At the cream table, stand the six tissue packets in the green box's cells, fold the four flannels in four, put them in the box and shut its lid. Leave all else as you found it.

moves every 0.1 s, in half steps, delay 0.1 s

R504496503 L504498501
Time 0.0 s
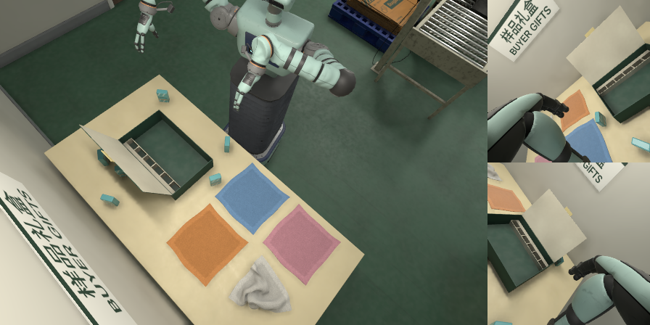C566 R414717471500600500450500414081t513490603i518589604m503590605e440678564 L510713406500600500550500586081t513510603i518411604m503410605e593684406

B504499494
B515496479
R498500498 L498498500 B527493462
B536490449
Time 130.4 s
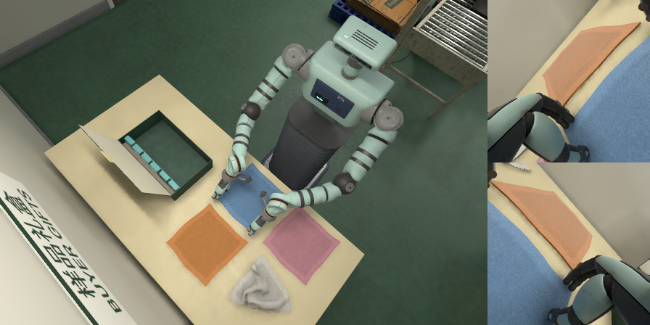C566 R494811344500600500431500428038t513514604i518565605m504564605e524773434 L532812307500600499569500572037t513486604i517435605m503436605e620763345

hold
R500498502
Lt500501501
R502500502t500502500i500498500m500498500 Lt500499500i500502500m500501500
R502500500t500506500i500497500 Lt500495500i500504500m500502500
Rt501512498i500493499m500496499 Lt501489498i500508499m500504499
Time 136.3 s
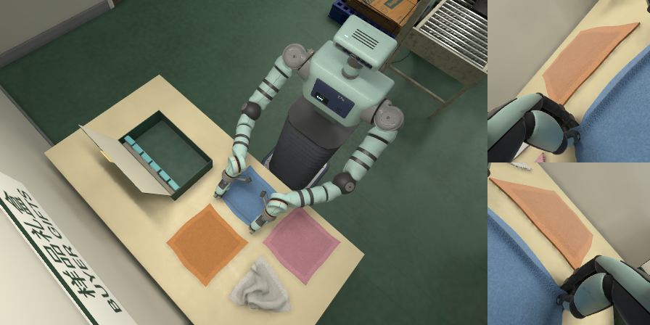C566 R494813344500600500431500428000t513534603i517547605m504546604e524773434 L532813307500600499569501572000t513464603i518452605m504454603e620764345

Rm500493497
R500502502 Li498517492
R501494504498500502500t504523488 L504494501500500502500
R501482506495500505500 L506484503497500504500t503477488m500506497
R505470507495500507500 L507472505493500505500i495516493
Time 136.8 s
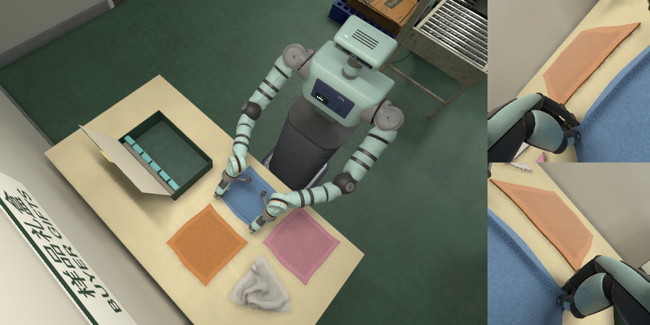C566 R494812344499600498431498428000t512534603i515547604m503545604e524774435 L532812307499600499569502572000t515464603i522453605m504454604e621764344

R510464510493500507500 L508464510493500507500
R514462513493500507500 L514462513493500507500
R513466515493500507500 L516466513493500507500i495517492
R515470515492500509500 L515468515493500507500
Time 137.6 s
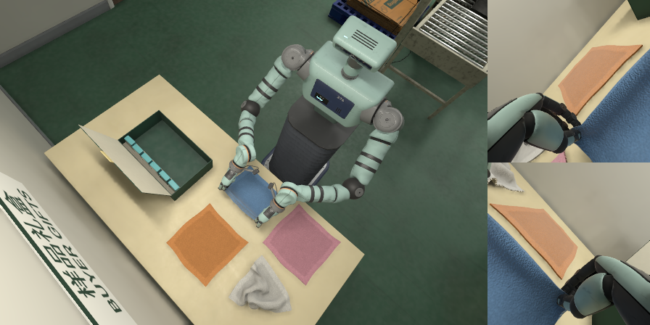C566 R499800348489599488432483429000t512534603i515547604m503545604e525780442 L537800311489599488568516571000t515464603i522453605m504455604e632769342

R524480523493500507500 L524480523493500507500
R524484525493500507500 L524482523493500507500
R524486525493500507500 L524486523493500507500
R526488525493500507500e504514523 L526488525493500507500e531512500
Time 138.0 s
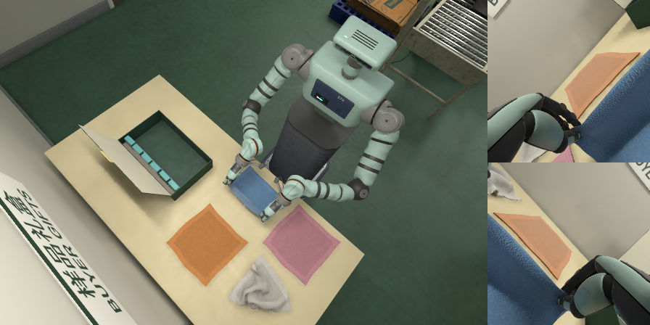C566 R503796353483597482433476430000t512534603i515547604m503546604e527784448 L542796316483597483567524570000t515464603i522453605m504454604e638772342

R528492526495500507500e503514525 L526492525493500507500
R525496527495500507500 L526496525493500507500
R526498525493500507500 L526498525493500507500
R522498523493500507500 L524498523493500507500
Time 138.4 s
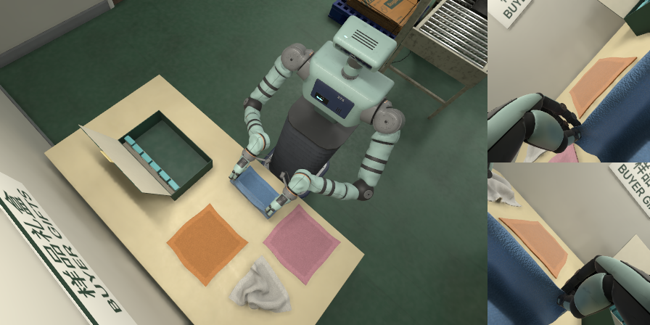C566 R509794358478595477434468431000t512534603i515547604m503546604e528788454 L547794321478595477566532569000t515463603i522452605m504454604e645776343

R519500520495500505500 L521500520495500505500
R512500512
L504498503
hold
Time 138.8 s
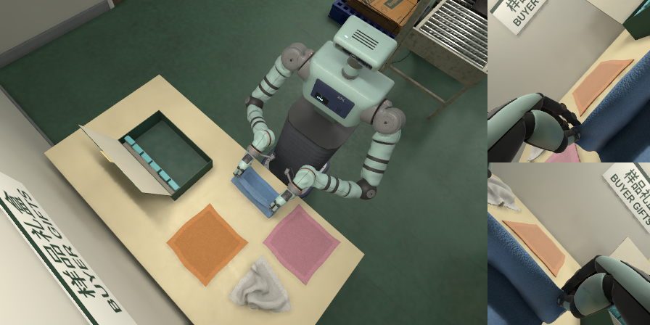C566 R513794362475593474436463433000t512534603i515547604m503546604e530791458 L551794325474593474564537567000t515463603i522452605m504454604e650779345

hold
hold
hold
hold
R506500509498500502500 L506500509498500502500
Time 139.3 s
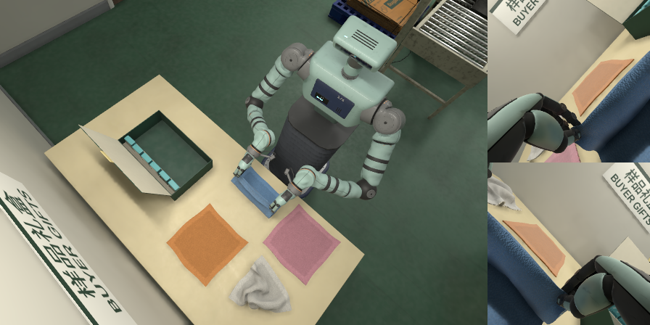C566 R513794362475593474436464433000t512534603i515547604m503546604e531791458 L551794324475593474564536567000t515463603i522452605m504454604e650779345

R513502517495500505500 L513502517495502503500
R519504520495500505500 L518506522493502505500
R520508522495500505500 L520508522493500505500
R520512522493500507500 L522512523495500505500
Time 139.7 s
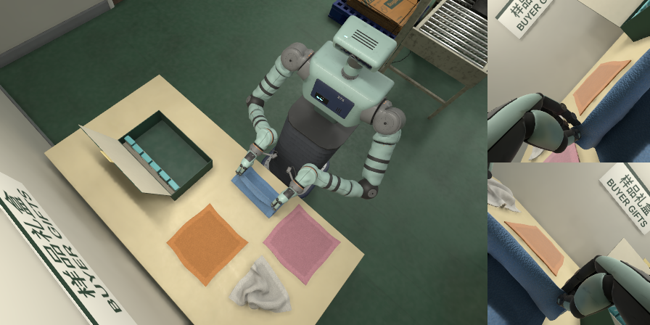C566 R516796365472591471437459434000t512534603i515547604m503546604e532792461 L554796328472591471564541566000t515463603i522452605m504454604e653781346

R521514520493500507500e503506527 L521514520495500507500
R519518520493500505500 L519516518493500507500
R517520517493500507500 L517518517493500507500
R515522515493500507500 L515522515493500507500e523508508
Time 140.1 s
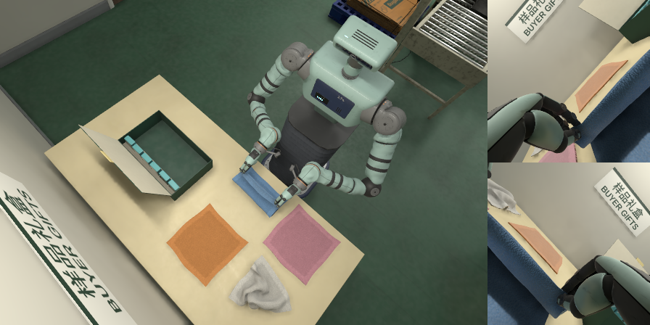C566 R520800369467588465439452437000t512534603i514547605m503546604e534795469 L558800332467588466561548563000t515463603i522452605m504454604e660785350

R513524515495500507500 L514524513493500507500
R510524512495500507500 L512526510493500507500
R508526510493500507500 L508526510493500507500
R507524507493500505500 L505524505493500505500
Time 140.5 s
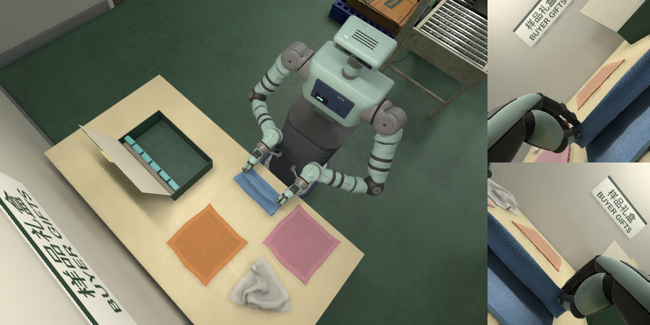C566 R522805371463584462442446439000t512534603i514547605m503546604e535796473 L560805334463585462559553561000t515463603i522452605m504454604e664786352

R505520505495500503500 L505520505495500505500
R502510502497500504500 L504510503
hold
hold
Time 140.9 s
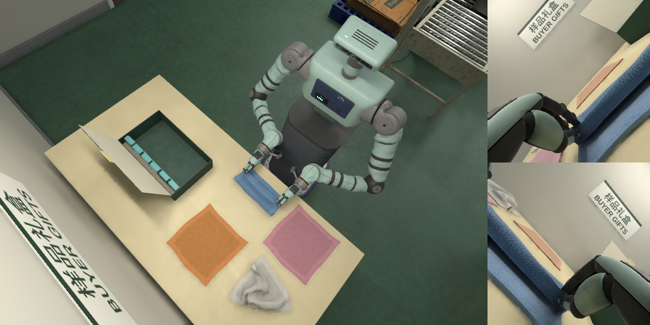C566 R523809372460582459443443441000t512534603i514547605m503546604e536796476 L561809334460582459557557559000t515463603i522452605m504454604e666788355

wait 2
Rt504523489
Rt503516493i502487495m500496498 Lt500485493i495513494m499504498
Rt501503499i503497499m500502500 Lt498499499i496505498m499498500
Rt500494501i502504500m500505501 Lt498509502i497498500m499495501
Rt500493501i502505500m500506501 Lt499510502i497497500m500494501
Rt499492501m500505501 Lt499510502i497497500m500495501
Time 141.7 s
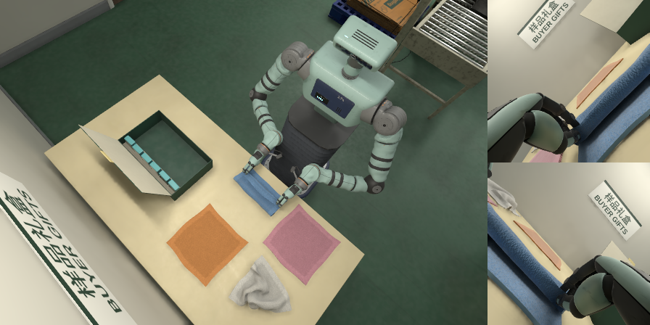C566 R523809372460582459443443441003t513533603i517548605m503548605e536796476 L561809334461582459557557559002t513466603i520451605m503452604e666788354

Rt500496501i501503501m500502500 Lm500498501
Ri500501501 Lt500502500i500499500
Rt500497500i500503500m500503500 Lt500501500i501498500m500499500
R502496502t500497500 Lt500502500i501496500m500497500
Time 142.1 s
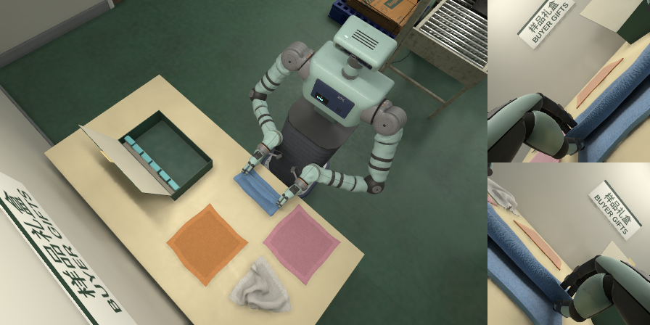C566 R523809372460582459443443440014t513526605i518553606m503552605e536796476 L561809334461582459557557559014t512474605i517448605m503448606e666788354

R502494502t500498500m500502500 L500494502t500501500i500498500m500498500
R500494500t500494500i500505500m500505500 Lt500506500i500494500m500494500
R500494500t500497500i500503500m500502500e493496497 L502492502t500502500i500499500m500499500
R502494502t500494500i500506500m500506500 Lt500506500i500494500m500494500
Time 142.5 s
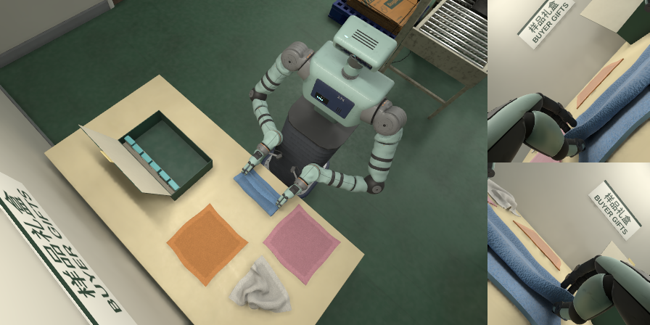C566 R523809372460582459443443441022t513522604i518557605m503557605e536796476 L561809334461582459557557559021t512478605i518444605m503444606e665788354

R502494502 L502494500t500505500i500495500
hold
hold
L500498502
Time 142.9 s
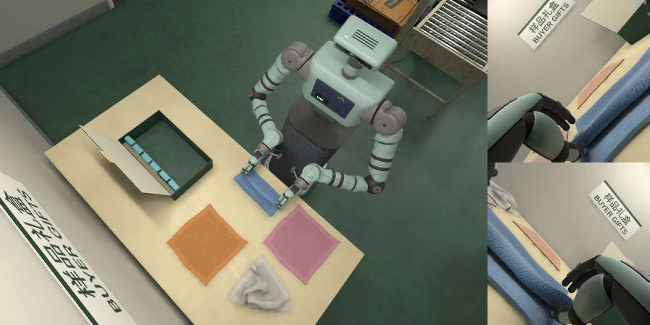C566 R523808372460582459443443441031t512518604i518562605m503562605e535796476 L561808334461582459557557559032t512483605i518438605m503439606e666788354

hold
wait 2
R500494502505498493500t500496500i500503500m500503500 L502494502505502493500t500504500i500497500m500496500
R498494500515494487500t500497500i500502500m500502500 L504494503513504486500t500501500i500499500m500498500e494484478
R496494499519490485500t500492500i500507500m500507500 L504494501517506483500t500506500i500494500m500493500
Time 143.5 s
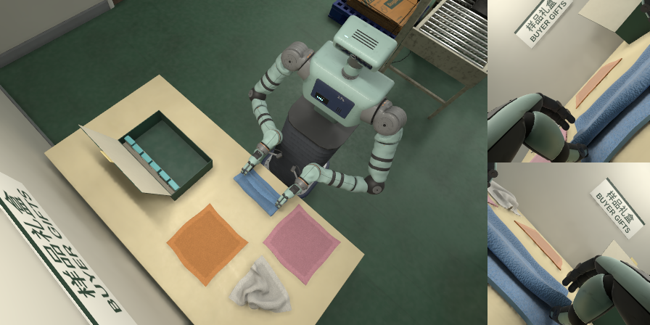C566 R523808372464585461442447438034t512516604i518563605m503563605e535796475 L561808335463585462560553560035t512484605i518437605m503437606e665788354

R494494501521490484500t500498500i500502500m500502500 L504494503520506479500t501501500i500499500m500499500
R496492499522490482500t500494500i500506500m500506500 L501492504521508477500t501506500i500494500m500494500
R503492496522490482500t500498500i500502500m500502500e483488472 L497492504521508477500t500501500i500499500m500499500
R505494495524490482500t500493500i500507500m500507500e486486467 L495494505520508479500t500507500i500494500m500494500
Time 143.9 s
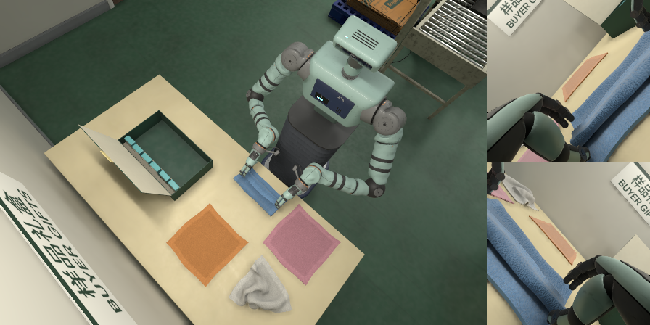C566 R522808372478594474442466426045t512511604i518568605m503568605e532794472 L562808335476594477570533563043t513488605i518433605m503432606e663783349

R505494495524490482500t501498500i500501500m500502500 L493494505520510479500t500502500i500499500m500499500
R505494493524492482500t501494500i500506500m500506500 L491494504521510477500t500507500i500493500m500494500
R504496491523492484500t500498500i500502500m500502500 L489496504519510477500t500503500i500497500m500498500
R502498488525492484500t500493500i500507500m500507500 L489496504519508477500t500508500i500492500m500492500
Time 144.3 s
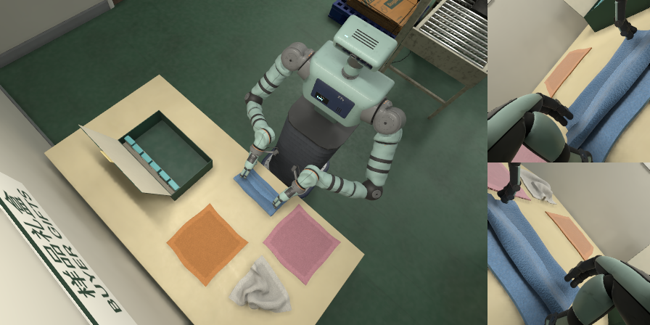C566 R524807370493599490444488418054t513506605i518573605m503573605e530791465 L560807336491599493578511561053t513493605i518428606m503428606e657779344

R504498489525492484500t500498500i500502500m500502500 L489498504516508479500t500503500i500497500m501496500
R505500493519494487500t500494500i499506500m500506500 L491502504513506484500t500507500i500494500m501493500
R504504499510496492500 L497506504508504489500
R505508505505498497500t500496500 L505506507
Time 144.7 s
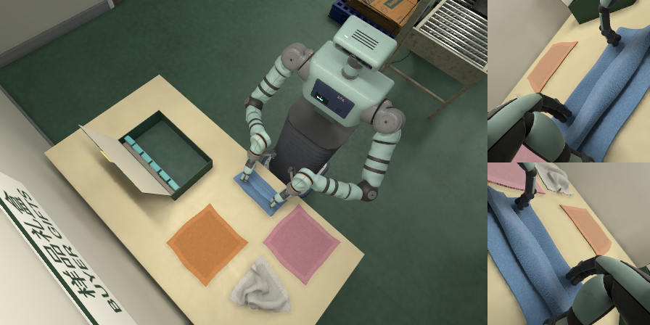C566 R525808368504600506448507415065t513501605i518578605m503578605e530789456 L558808337506600504582493557065t513500605i518422606m504422606e649775342

R508508510i500501500 L508506512m500499499
R512504512 L512504514
R515498515 L515500515
R515498519 L515496515
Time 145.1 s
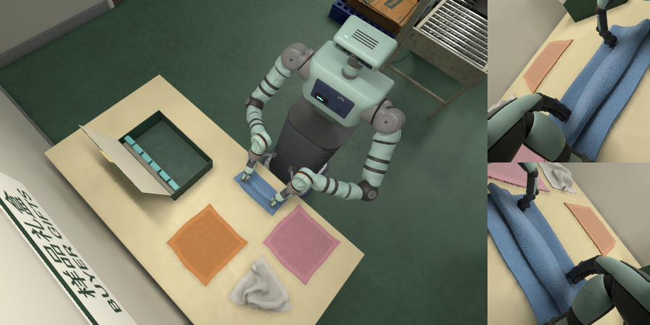C566 R527810370504600507449508415070t513498605i517580605m503581605e530790456 L560810340507600504582492557070t513502605i518420606m504420605e649776342

R515498519e500504512 L515496517
R517498517 L517498519
R515498517 L515498517
R513496517 L513498515
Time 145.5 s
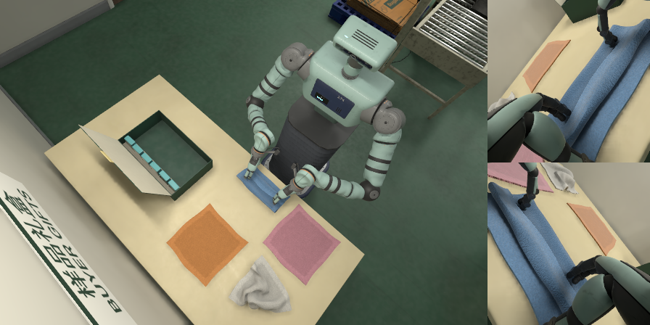C566 R530810375504600507449508415070t513498605i518580605m503581605e532792460 L564810343507600504582492557070t513502605i518420606m504420605e653777343

R512496514 L512498514
R509498508
R504498503 L504496503
hold
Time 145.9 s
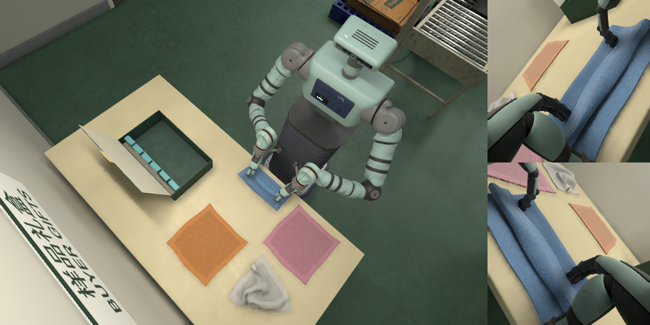C566 R532810376504600507449508415070t513498605i518580605m503581605e533793461 L566810345507600504582492557070t513502605i518420606m504420605e654778343

hold
R497486493505504497500t500502500i500498500m500497500 L494486499505496495500i500502500m500503501
R494476487509506494500t500505500i500495500m500495500 L487474493508492489500t500494500i500504500m500505501
R492476486511506494500 L485476491508492489500t500491500m500505500
R494482491509506496500t500504500i500496500m500495500 L489482494505496493500t500491500i500504500m500505500
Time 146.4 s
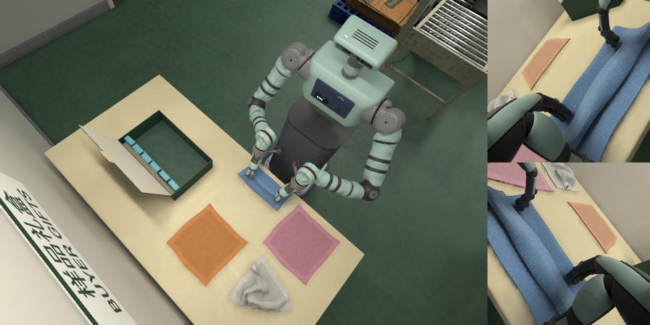C566 R531807375507599511447513416066t513500605i517578605m503578605e533792457 L564807344511599508580487559067t513501605i518422606m504422606e650776342

R497488493t500504500i500495500m500495500 L494488497503498496500t500499500i500504500m500505500
Rt500504500m500495500 L496494499t500499499i500504500m500505500
R498496500500500500500t500504500i500495500m500495500 Lt500499500i500504500m500504500
R498496498t500504500i500495500m500495500 L498498500i500504500m500504500
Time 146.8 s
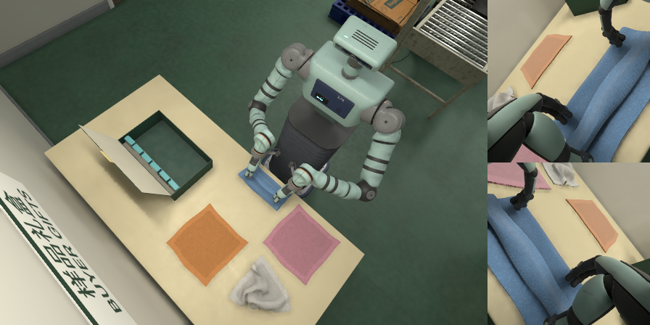C566 R530805373509599514445517418055t513505605i517573605m503572605e534791452 L563805343514598511578482560055t513495605i518427606m504428606e647774341

R498498498t500504500 L496498499t500496500i500504500
R498498498t500504500i500496500m500496500 L496498499500500498500t500497500i500505500m500504500
R498498498t500504500 L498498500
R498496498 L498496498t500497500i500504500m500504500
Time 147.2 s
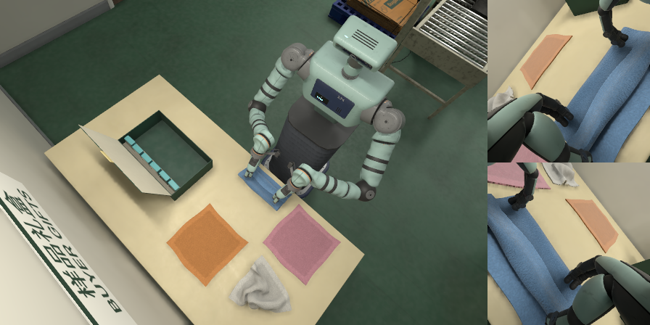C566 R530805372510598515445518418046t513509605i517568605m503567605e534790452 L562806343514598511578482560047t513491605i518431606m504432606e646774341

R498496500502500498500t501512499i500492499m500495499 L498496498t500496500
R500498500t500504500i500496500m500497500 Li500504500m500503500
R498498498t500501500i500499500 L498498500t500496500
Rt500505499i500496500m500496500 L496498499t500495500i500504500m499503500
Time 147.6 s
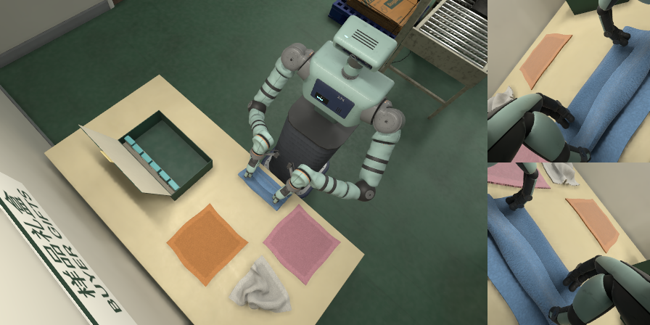C566 R529806371511598516445519418032t513517604i517562605m503563605e534790451 L561806342515598511578481560040t513488605i518436606m504436606e645774341

R498498500t500501500i500499500m500499500 Li500502500
R498498498t500507499i500495499m500498499 L498496500t500495499i500505499m500503499
R498496498t499500500i501500500m500499500 L498496498500500498500t500498500i500502500m500502500
R498496498t500506499i500496499m500497499 L498498498t500495499i500503499m500502499
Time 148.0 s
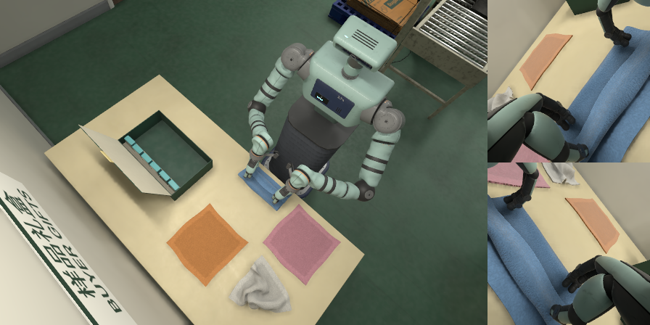C566 R528806371510598516445519419029t513519604i517560605m503561605e533789450 L560806341515598511578481560031t513483605i518440605m503439605e645774341

Rt500500501i500500501m500499501 L498498500t501488498i499507499m500504499
R498498498t500502500i500499500m500499500 L498498500t500496500i500503500m500504500
Rt501510498i500494499m500497499 L498496500502500500500t500496499i500502500m500502500
R498498500502500498500t500502500i500496500m500495500 L498496500t499502501i500499501m500500501
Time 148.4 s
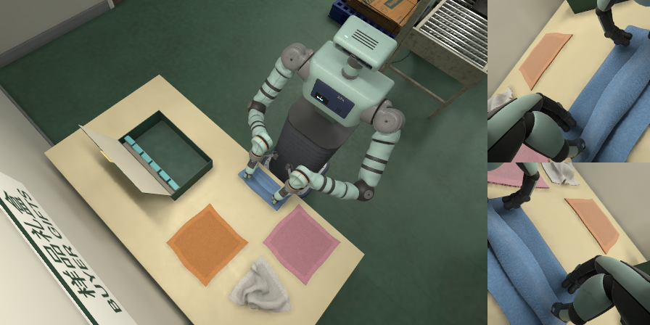C566 R528806370510598516445519419024t513522604i518558605m503559605e533789450 L560806341516598512577480560018t513475604i518445605m503443605e644773341

R498498498t500503500i500498500m500498500 L498498498t499500500i500501500m501500500
Rt500508498i500495499m500497500 L498498498t500493499i500505499m500503500
R498496500t499500501i500499501m500497501 L498496500t500498500i500502500m500504500
R498496500t500502500i500498500m500498500 L498498500t501495499i500504499m500502499
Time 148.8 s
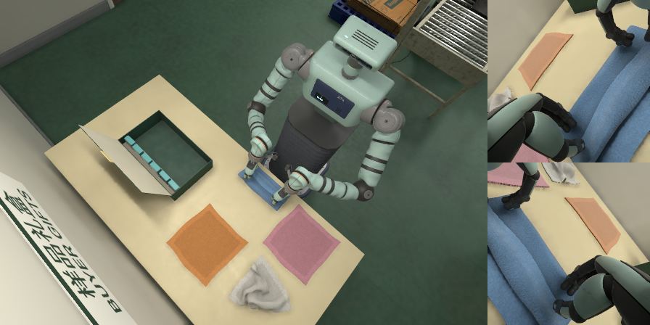C566 R528806369511598517445520419014t513528604i518553605m503556605e533788449 L559806340516598512577480560017t513475604i518446605m504444605e643773341

R498500498t500496502i500501501 L498500500t500502501i500499501m500501500
R500506498t500502499i500497499m500498499 L498506500t500498500i500501500m500501500
R500518500498500502500t501510497i500493498m500496499 L500518502498500502500t501490497i500506498m500504499
R502526502495500503500t500501500i500499500m501500500 L502528502t500501500i500501500m500499500
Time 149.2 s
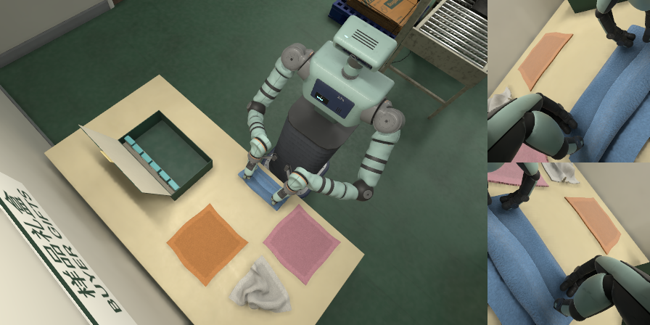C566 R527807368511598517445520419012t513528604i518552605m503553605e533788448 L558807340516598512577480560013t513473604i518448605m504446605e643773341

R502518502t500504499i500498500m500499500 L502518502498500502500t500494498i500504499m500502499
Rt499493502i500504501m500501501 Lt499506502i500497502m500500501
Ri500503501m500500501 Lt500502501i500498501m500499501
Rt499493502i500504501 Lt500498499i500501499m500501500
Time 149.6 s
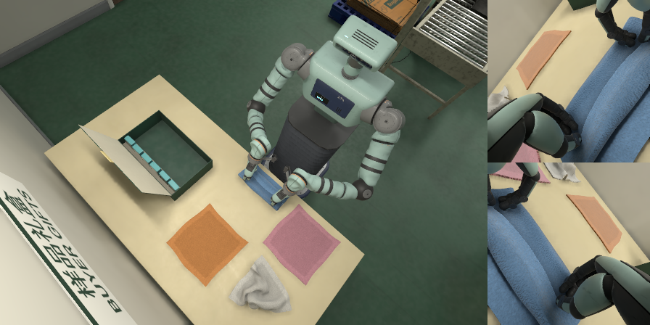C566 R527811368510598515445518418005t513533603i518549604m503551605e532789451 L558811340515598511578482560005t513468603i518451604m504449604e644775343

Rt500494501 Lt501494498i500504498m500502499
Ri500503501 Lt500496499i500502499m500502500
Lt500499500m500501500
Li500499501
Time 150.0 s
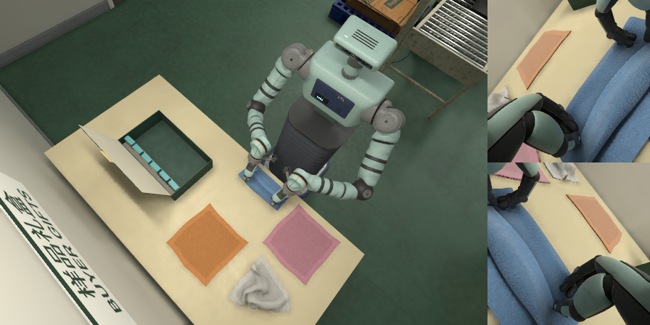C566 R527811368510598515445518418013t513526605i518551605m504551605e532789451 L558811340515598511578482560002t513466602i518453603m504450604e644775343

hold
Rm500501500 Lt500502501i500498501m500499501
R502500502t500500501 L500500502t500503502
Rt500498500i500505500m500504500 L502500502500500502500t500503501
R503500505495500503500i501506500 L506500503497500504500t500504501i500497501m500498501
R505500507493500505500t500495500i501508500m499507501 L507500505495500505500t499508501i500494501m500495501
R504498509493500503500t500494500i501508501m499507501 L507500505495500505500t499510501i500492501m500494500
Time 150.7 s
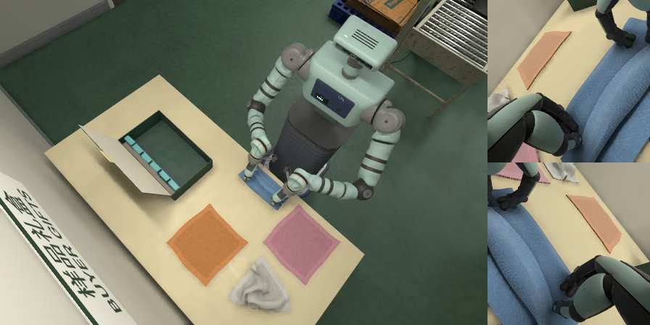C566 R527811369509599514445516418016t513525605i518553605m504553605e532789452 L558811340513599510578483560005t514468603i518451605m504449605e645775343

R504500509495500503500t500492500i500509500m499508500 L507500505497500506500
R503500507497500504500t499493500i500508500m500507500 L505500505497500504500t499511500i500490500m500493500
R503500505498500502500t499492500i500509500m500508500 L505500505497500504500
R503500507496500501500t500493500i500508501m500507501 L507500505t500512500i500489500m500491501
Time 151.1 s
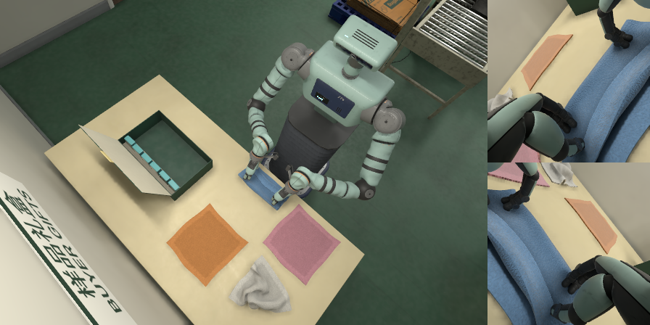C566 R528811370506599510445512418029t513519604i518560605m503560605e533790454 L560811341510599507578488561019t513476604i517445605m504444604e647777343

R503500507t500492499i500509500m500508500 L507500505498500502500i500491501
R503500507498500502500t500493500m500507501 L506498503498500502500t500511501i501489501m500490501
R503500507498500502500t500492499i500508499m501508500 L506500503498500502500t500511500i501489500m500490500
R503500505498500502500t500495500i500506500 L506500503t500509500i501489500m499491500
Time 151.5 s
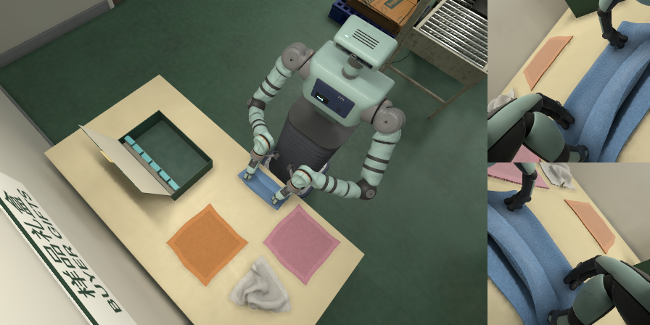C566 R529811371505600508445509417044t512511604i518568605m503567605e533791456 L561811342508600506579490561037t513486604i517437605m504437605e649777344

R503500505t500495500i500507500m501507500 L505500505500500502500t500507500i500490499m499491500
R503500507500500502500t500500501 L505500505t500499500i500492499
R503500507t500505500i500498500m500501500 L504500503498500502500i500496500
Rt501512500i500490500m500495500 L502500502t501489500i500506501m500503501
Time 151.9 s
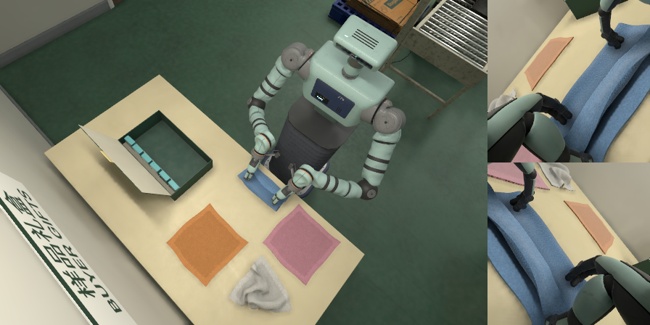C566 R529811372504600506444507417056t512506604i518574605m504574605e533792458 L562811342506600505579492561056t512495604i518426605m503427605e650778344

Rt501520498i499484500m500491500 Lt500497500i500504501m500502501
Rt502522496i499483498m500490499 Lt500498500i500503500m500501500
Rt501514498i500488499m500492500 Lt500491499i500507500m500503500
Rt500505499m500494500 Lt500502500i500503500m500504500
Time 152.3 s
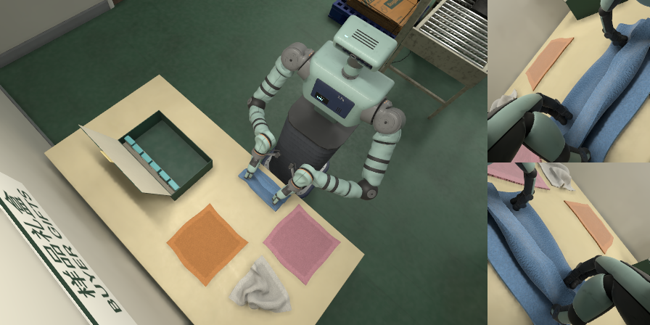C566 R529811372503600506444507417028t513523603i517562605m504566604e533792458 L562811342506600504579493561048t513489604i517429605m503428605e651778344

Rt499499501m500496500 Lt500503500m500504500
Rt499497501m500497500 Lm500503500
Rt499497501i500500501
Rt499497501m499498501
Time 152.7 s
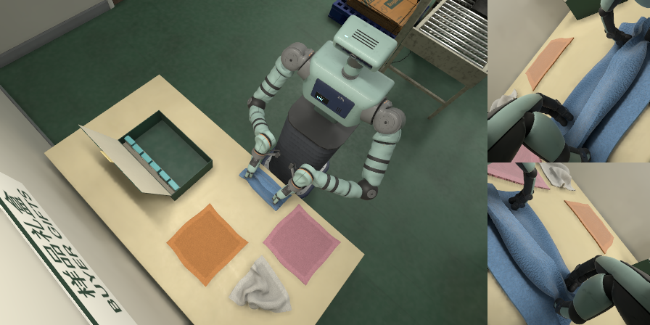C566 R529811372504600506444507417019t514527603i518556604m504561604e533792458 L562811342506600504579493561046t513490604i518432605m503431605e651778344

Rt500497501
Li500499500
Lm501501501
Rm500499500
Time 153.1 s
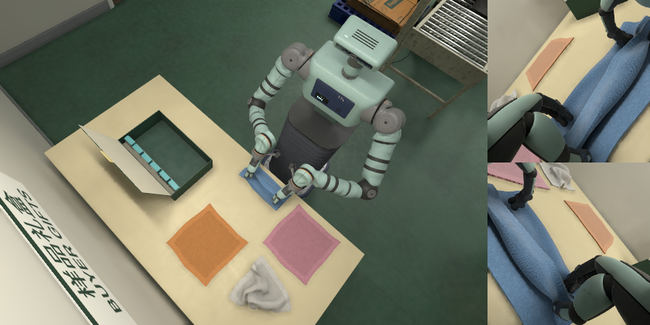C566 R529811372504600506444507417021t513524604i518556605m503559605e533792458 L562811342506600504579493561047t513491604i518432605m503431605e651778344

R502498502498500500500t500498500i500502500m501500500
R503498505t499492501i500507501m500505501
R503498507498500502500i500506500m500504500
R505498507t500488500i500511500m500509500
R505498507498500502500t500496500i500505500m500503500 Li501499500
